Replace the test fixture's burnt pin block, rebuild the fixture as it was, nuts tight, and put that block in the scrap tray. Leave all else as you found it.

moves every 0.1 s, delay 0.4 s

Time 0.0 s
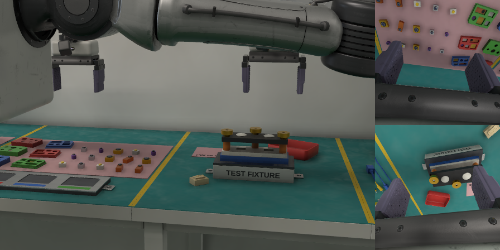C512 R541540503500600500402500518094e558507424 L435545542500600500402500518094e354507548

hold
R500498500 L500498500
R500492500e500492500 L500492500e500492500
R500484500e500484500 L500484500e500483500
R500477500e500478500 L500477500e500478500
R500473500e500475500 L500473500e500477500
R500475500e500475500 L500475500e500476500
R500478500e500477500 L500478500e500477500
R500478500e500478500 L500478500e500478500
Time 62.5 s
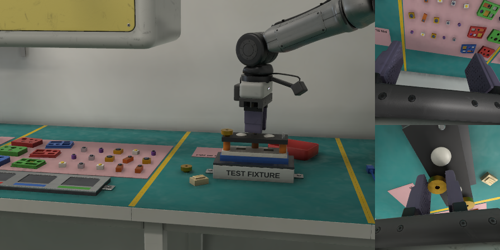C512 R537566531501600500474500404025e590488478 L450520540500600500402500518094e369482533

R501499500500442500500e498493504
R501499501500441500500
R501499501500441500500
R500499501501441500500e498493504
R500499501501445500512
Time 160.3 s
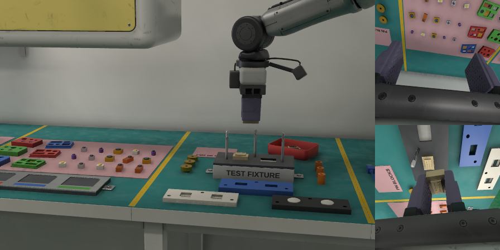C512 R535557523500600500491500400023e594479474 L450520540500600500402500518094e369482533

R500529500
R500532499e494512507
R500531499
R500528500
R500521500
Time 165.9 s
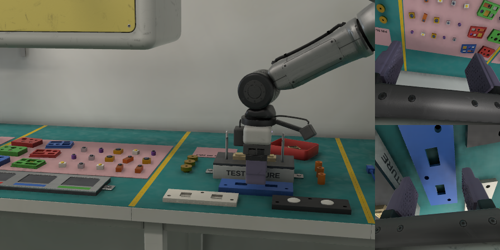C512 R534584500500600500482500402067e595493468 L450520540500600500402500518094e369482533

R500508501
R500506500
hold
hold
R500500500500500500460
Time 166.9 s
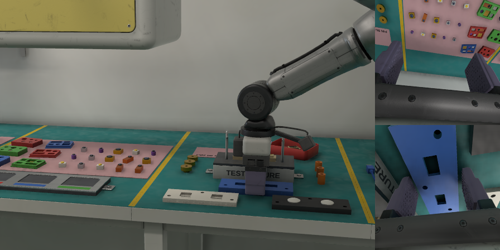C512 R534589500500600500482500402066e594497469 L450520540500600500402500518094e369482533

R500500500500500500490
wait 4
R500492501
R500483501
R501472501
R501462503
R501455509e506474499
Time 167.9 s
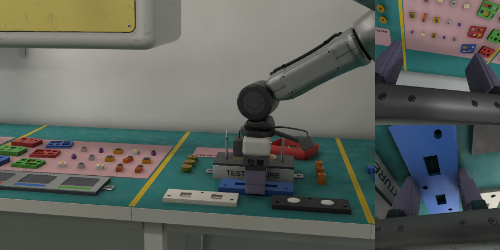C512 R534589500500600500482500402056e594496469 L450520540500600500402500518094e369482533

R501453518
R502459529
R503470537
R503485543
R503497543
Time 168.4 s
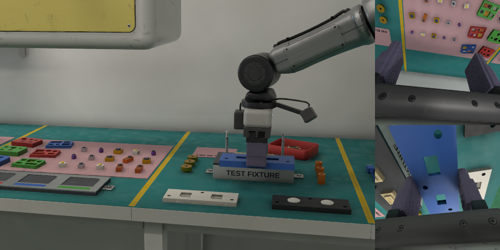C512 R534573502500600500482500402056e597488467 L450520539500600500402500518094e369482533

R502504532
R502508517
R501506506
hold
R500500501
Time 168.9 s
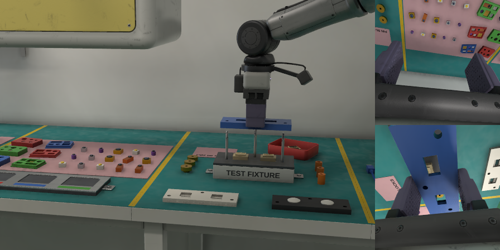C512 R536560522500600500482500402056e594481474 L450520540500600500402500518094e369482533

Re500496501
hold
hold
R500501500
R500503500
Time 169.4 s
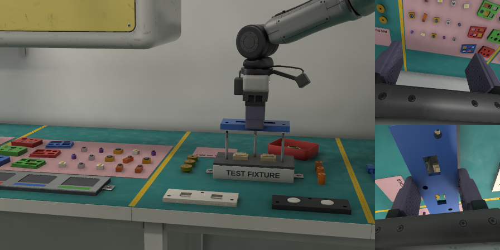C512 R536562527500600500482500402056e592482477 L450520540500600500402500518094e369482533

R500504500
R500504499
R500504499
R500504500
R500505501
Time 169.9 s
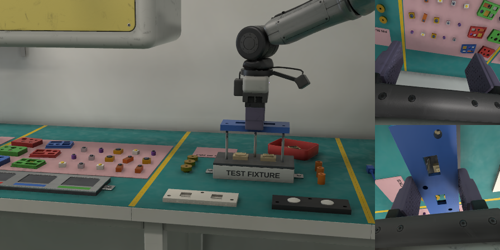C512 R536563527500600500482500402056e591482478 L450520540500600500402500518094e369482533

R500505500
R500505500
R501505500
R501505500
R500504500
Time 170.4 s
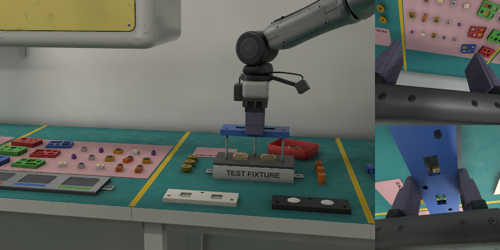C512 R536566527500600500482500402056e591483478 L450520540500600500402500518094e369482533

R500502500
hold
hold
R500504501
R500510501
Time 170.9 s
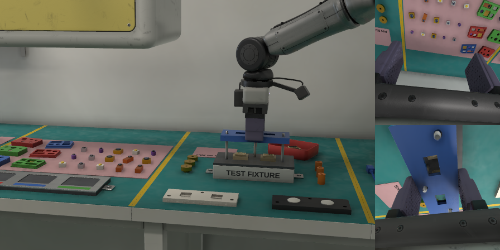C512 R536569527500600500482500402056e590485478 L450520540500600500402500518094e369482533

R500516500
R500519500
R500518500
R500513500
R500508500
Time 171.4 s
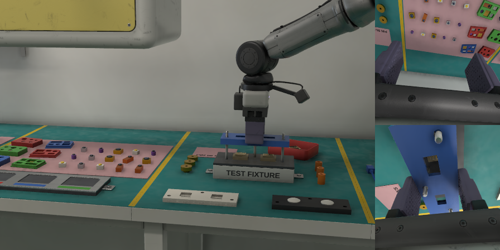C512 R536572527500600500482500402056e590487479 L450520540500600500402500518094e369482533

R500504500
hold
R500500500
hold
hold
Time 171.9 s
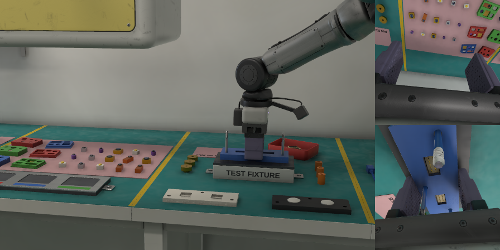C512 R536579527500600500482500402056e588491480 L450520540500600500402500518094e369482533

R500500500500500500511
hold
hold
hold
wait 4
R500494500
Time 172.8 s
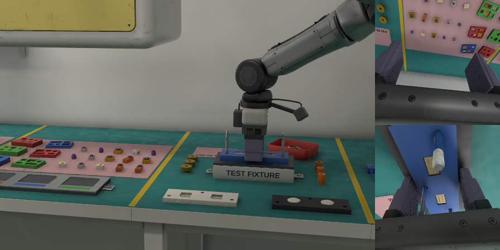C512 R536580527500600500482500402066e588491480 L450520540500600500402500518094e369482533

R500487500
R501478500e504486499
R501472500
R500470500
R499471499500500500496
R496475496
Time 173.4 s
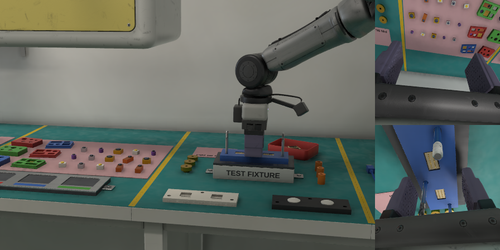C512 R536576527500600500482500402067e589490479 L450520540500600500402500518094e369482533

R492481491
R485491481
R479500473
R474510466e496507504
R471516464
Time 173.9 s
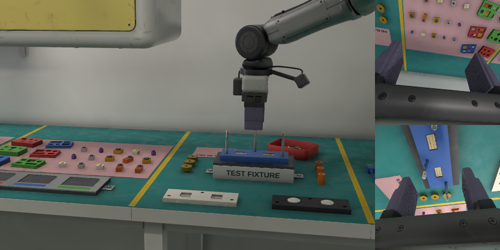C512 R535560525500600500482500402065e592481477 L450520540500600500402500518094e369482533

R471520464
R471523464
R472525465
R474526467
R477527470
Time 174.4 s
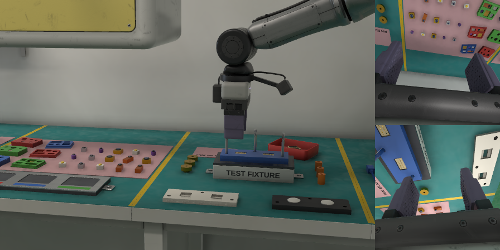C512 R522564509500600501482501402063e591484478 L450520540500600500402500518094e369482533

R480526475e484525507
R486520483
R493514492
R498507497
hold
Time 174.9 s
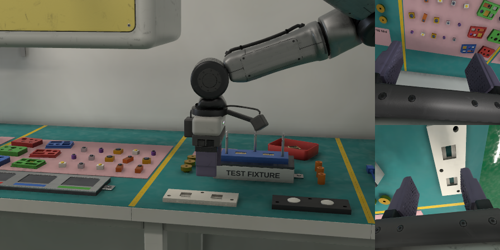C512 R508579491500600500482500402063e584499481 L450520540500600500402500518094e369482533

hold
R501505500
R501510500
R501512500
R500512500
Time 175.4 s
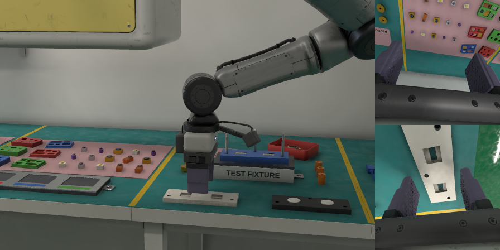C512 R505584488500600500482500402063e580505483 L450520540500600500402500518094e369482533

R500510500
R500506500
hold
R500501500
R500500500500500499460
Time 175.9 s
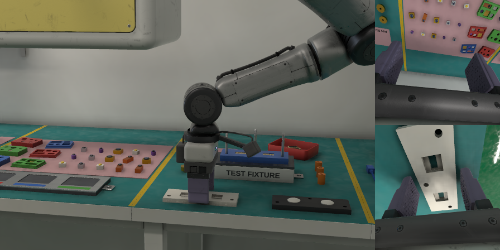C512 R505589488500600500482500402063e579508482 L450520540500600500402500518094e369482533

R500500500500500499460
R500500500500500500460
R500500500500500500460
R500500500500500500490
R500500500500500500490
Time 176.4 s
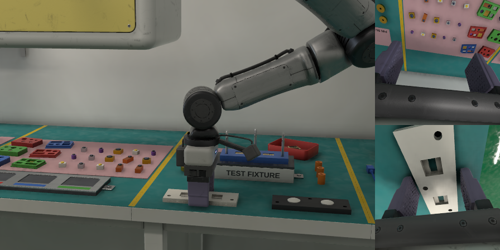C512 R505590488501600500482500402062e579509482 L450520540500600500402500518094e369482533

R500500500500500500490
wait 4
R500494500
R500487500
R501482501
R502479503
R507477509
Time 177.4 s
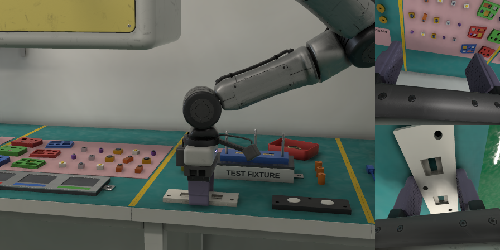C512 R505589488501600500482500402052e579508482 L450520540500600500402500518094e369482533

R513475517
R520474524e515470497
R524473530e515467496
R526473533
R526474534
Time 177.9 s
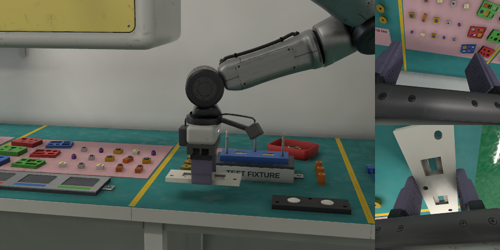C512 R507579490501600500482500402052e582503482 L450520540500600500402500518094e369482533

R527477534
R528480535
R528484536
R527488535
R522497528
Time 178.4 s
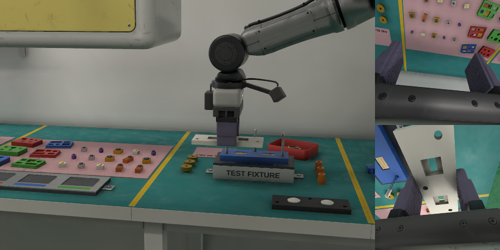C512 R521565507500600500482500402052e590487479 L450520540500600500402500518094e369482533

R516506520
R509512511e497502504
R504512504
R501507501
hold
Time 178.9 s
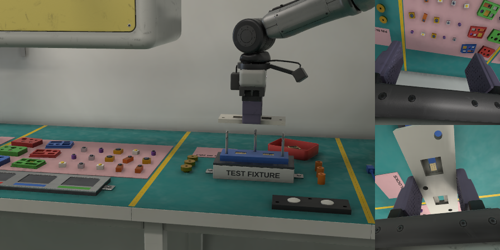C512 R536560526500600500482500402052e592481477 L450520540500600500402500518094e369482533

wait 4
R499499501
hold
hold
hold
R501502499
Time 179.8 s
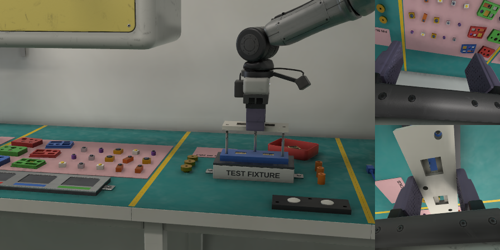C512 R537563527501600500482500402052e592482478 L450520540500600500402500518094e369482533

R501504499
R500505500
R500505500
R500505500
R500505500
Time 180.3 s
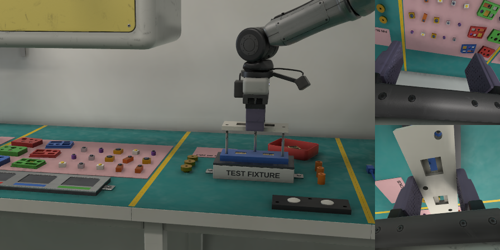C512 R537564527501600500482500402052e591482478 L450520540500600500402500518094e369482533

R500505500
R500505500
R500505500
R500506500
R500506500
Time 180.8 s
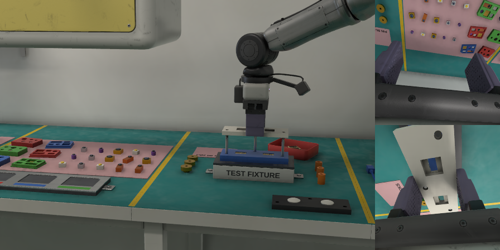C512 R537567527501600500482500402052e591483478 L450520540500600500402500518094e369482533

R500505500
hold
hold
R500500500
hold
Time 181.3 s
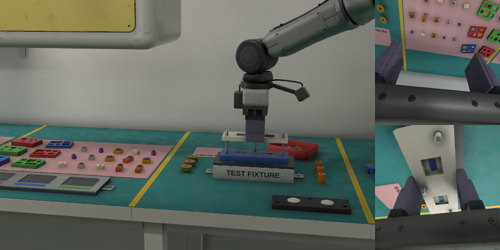C512 R537570527501600500482500402052e590485479 L450520540500600500402500518094e369482533

R500501500
R500505500
R500511500
R500515500
R500515500
R500511500
R500507500500500500511
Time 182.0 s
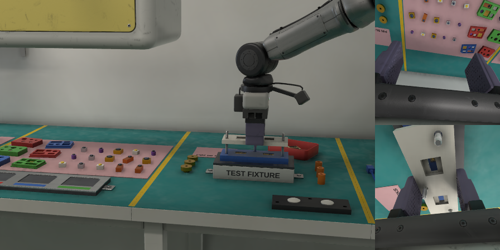C512 R537572527501600500482500402052e590486479 L450520540500600500402500518094e369482533

hold
R501501500
hold
hold
hold
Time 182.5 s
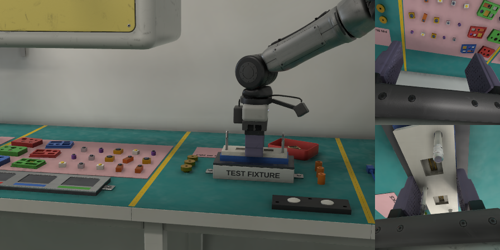C512 R536578527501600500482500402052e588490480 L450520540500600500402500518094e369482533

R500493500
R500486500
R500478500e504485499
R500472500
R501470501
R503471501499500500465
